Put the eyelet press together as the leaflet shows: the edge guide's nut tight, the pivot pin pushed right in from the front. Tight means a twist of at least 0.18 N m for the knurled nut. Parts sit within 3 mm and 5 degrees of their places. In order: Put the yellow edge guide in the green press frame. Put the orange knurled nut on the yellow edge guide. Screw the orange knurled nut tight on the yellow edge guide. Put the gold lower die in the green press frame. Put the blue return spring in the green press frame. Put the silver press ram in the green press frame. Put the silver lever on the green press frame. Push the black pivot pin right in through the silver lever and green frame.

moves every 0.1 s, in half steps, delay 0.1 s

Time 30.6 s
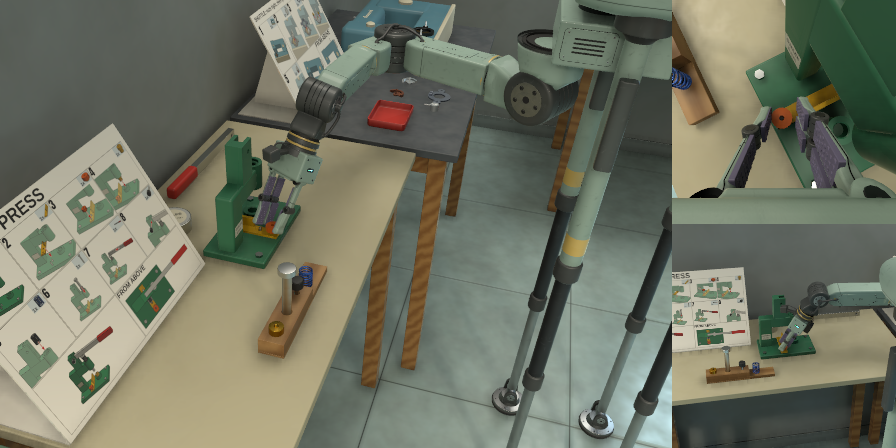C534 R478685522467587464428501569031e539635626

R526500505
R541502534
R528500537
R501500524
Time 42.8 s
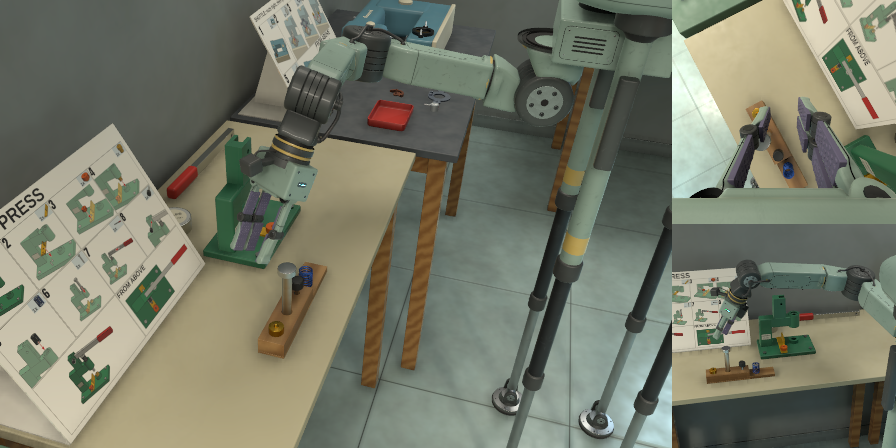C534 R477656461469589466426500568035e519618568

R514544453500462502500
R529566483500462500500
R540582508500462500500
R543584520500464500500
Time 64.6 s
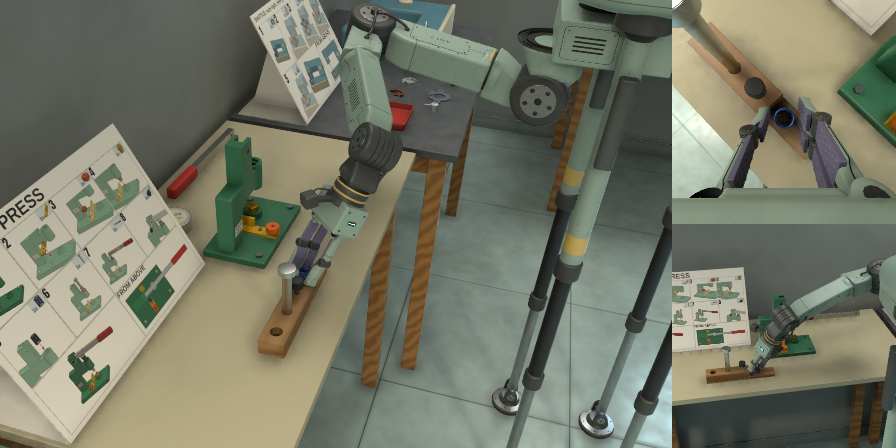C534 R497685487457587476452500588035e522615591

hold
hold
hold
hold
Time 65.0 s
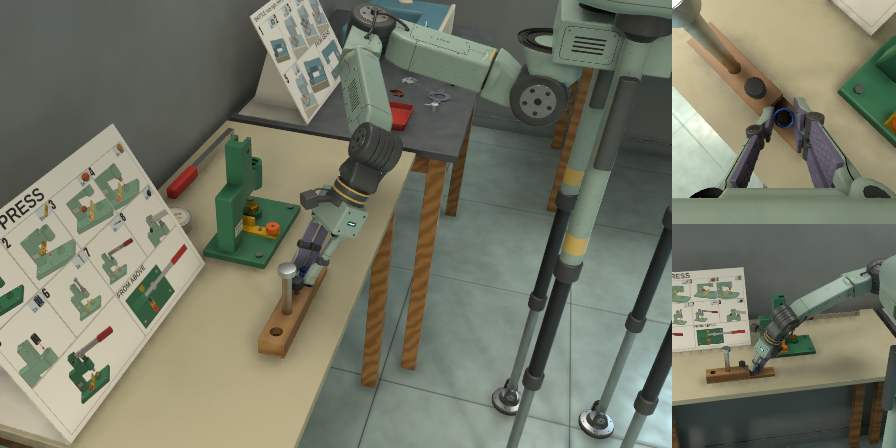C534 R497685487457587476452500588024e522615591

hold
R500484500
R500466500
R502458500
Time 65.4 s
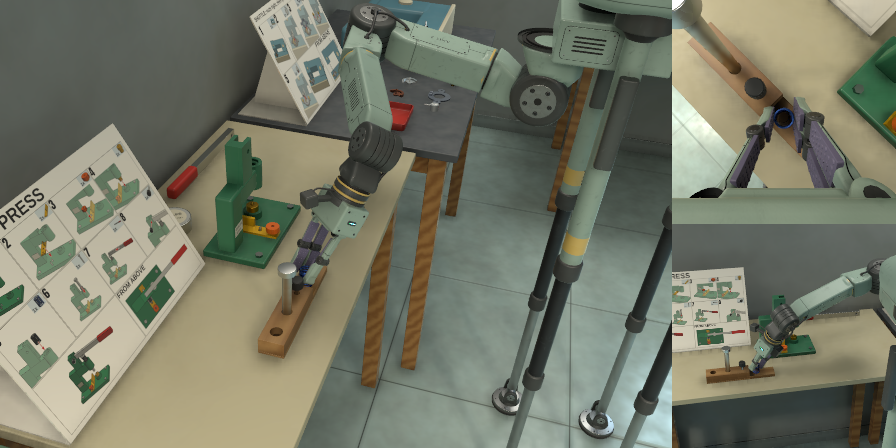C534 R497684487457587476452500588024e523614591

R500462500
R500476500
R500494500
hold
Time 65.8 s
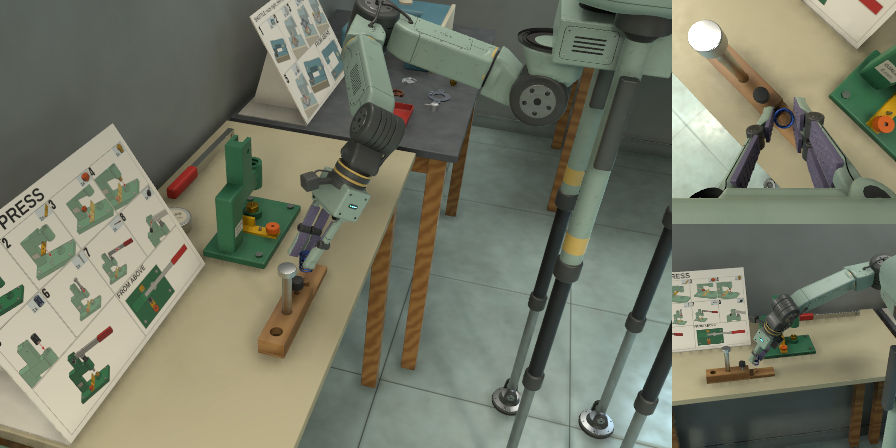C534 R497677487457587476452500588024e524610592

hold
R518488537500504500500
R535476574500508500500
R528466591500510502500e540468582
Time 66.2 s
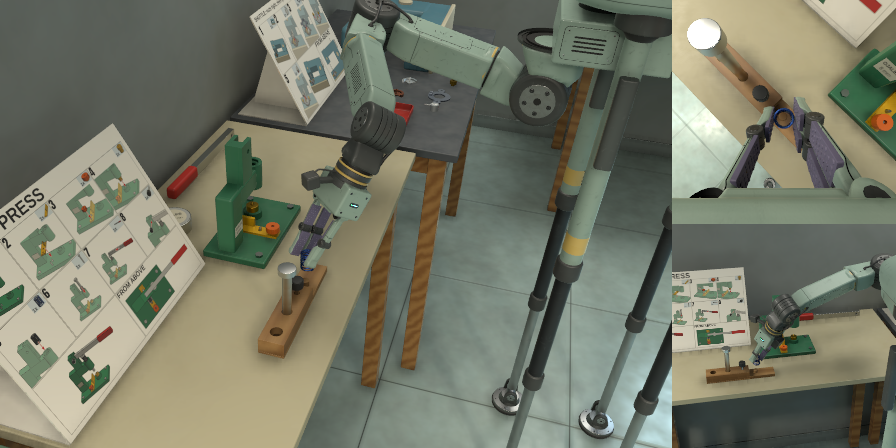C534 R498676490456587476453500588024e525609594

R508466588500510500500e545470576
R486462589500512498500
R468456587500512498500
R456452588502510498500
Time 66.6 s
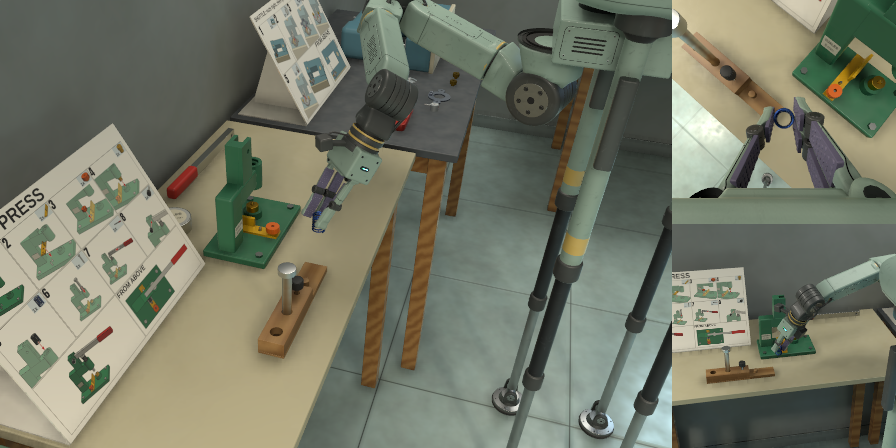C534 R501668509454586479460501591024e534604612

R450450586502510500500
R448452580500510500500
R445454576500510500500
R435458565500512500500
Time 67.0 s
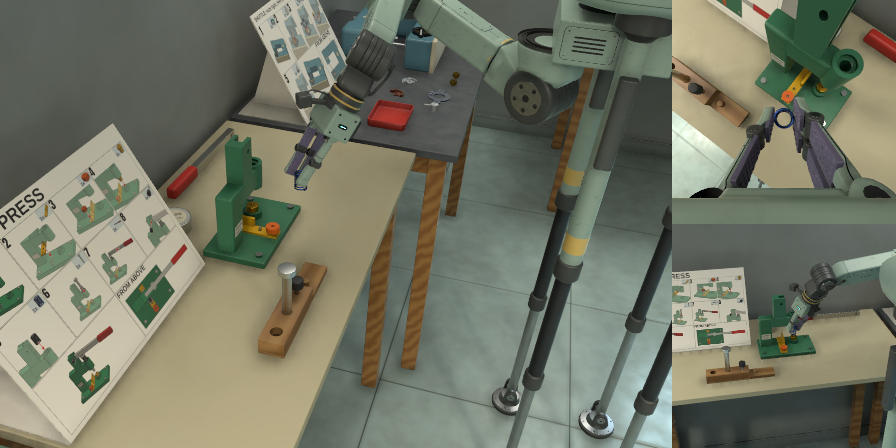C534 R491657527453587483466501594024e545602625

R426464547500512502500
R415468526502510502500
R411476512502510500500
R442504503
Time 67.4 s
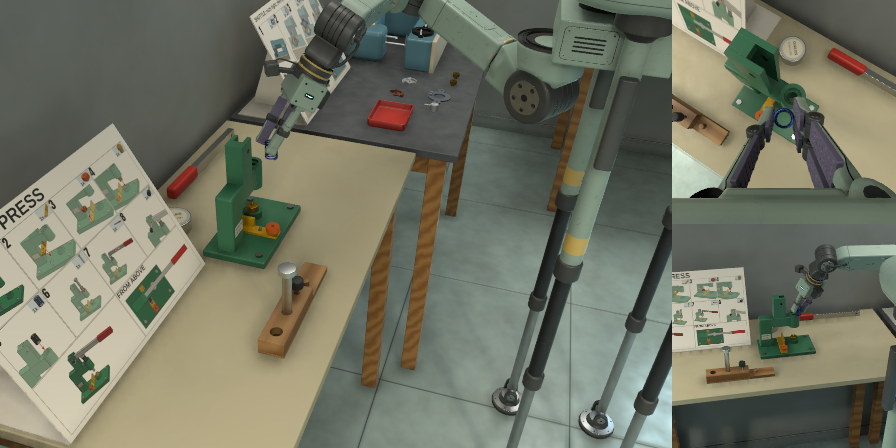C534 R475649538452587486474501597024e547601626

R482530499500502502500
R500526500
hold
hold
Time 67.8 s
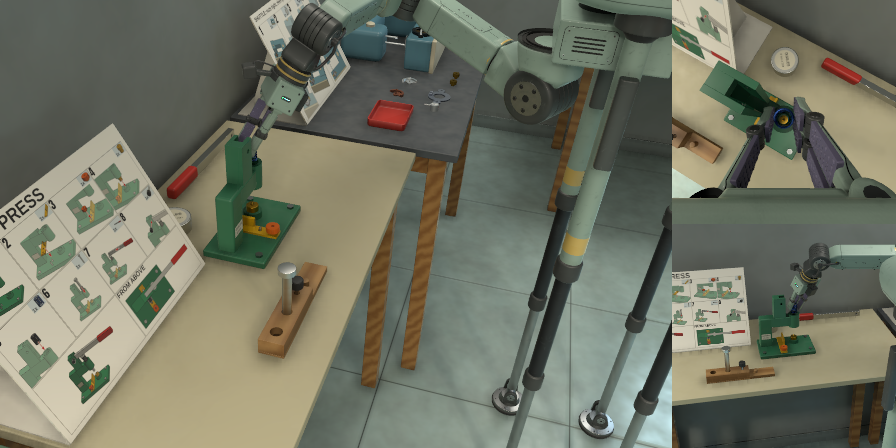C534 R467652539452587488477500597024e543603624

hold
R500500498
hold
R500504498
R500508500
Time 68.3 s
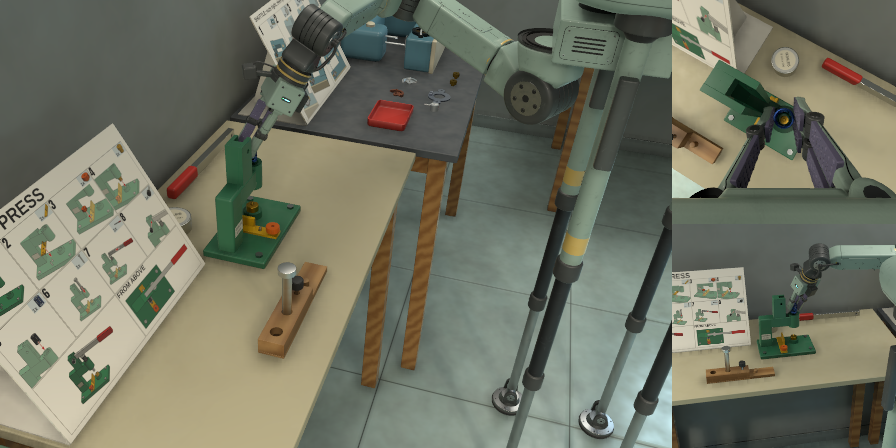C534 R468652539452587488477500597024e543603624

R500512500
R500512500
R500512500
R502508500
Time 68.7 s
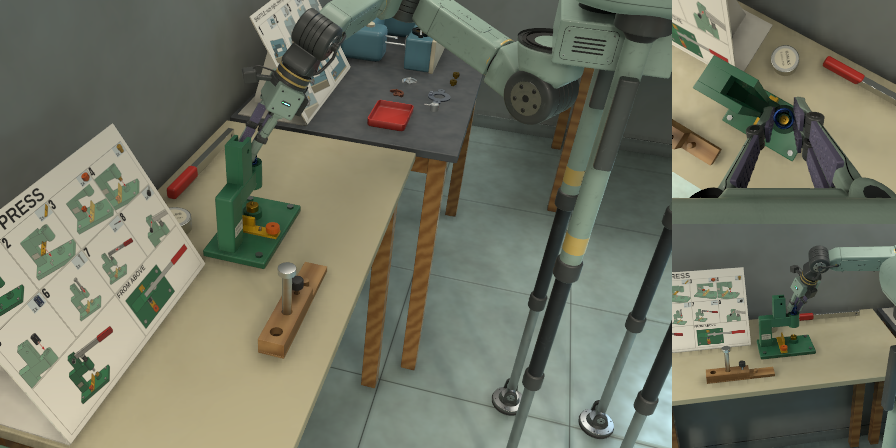C534 R467654539452587488477500597024e543603624

R500500500
R500498500
hold
hold
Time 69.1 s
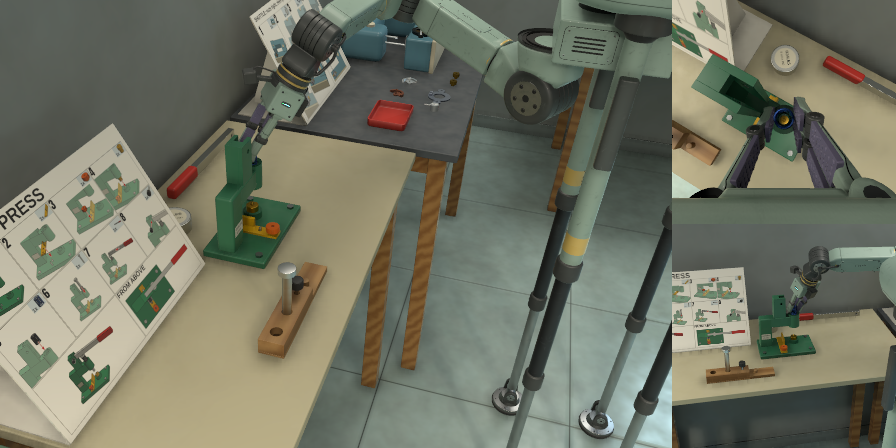C534 R467654539452587488477500597024e543604624

hold
hold
R500500500500500500514
R500498500500500500512
hold
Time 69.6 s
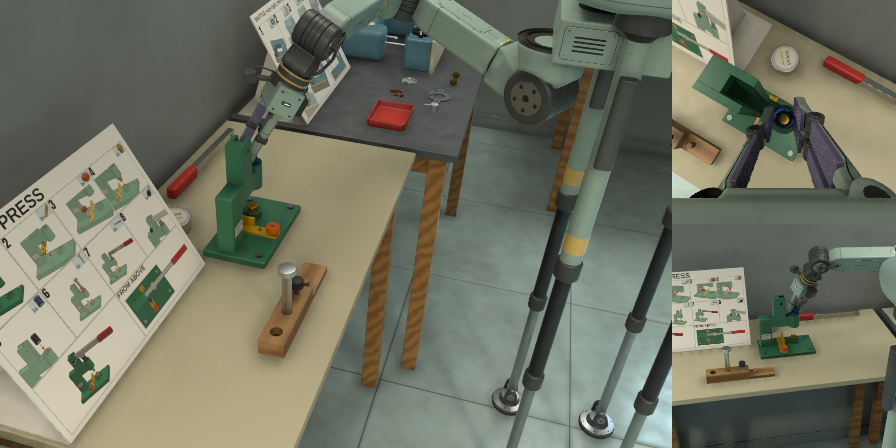C534 R468654539452587488477500597027e543603624

hold
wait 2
R500498500
R500472500
R500442500e502488496
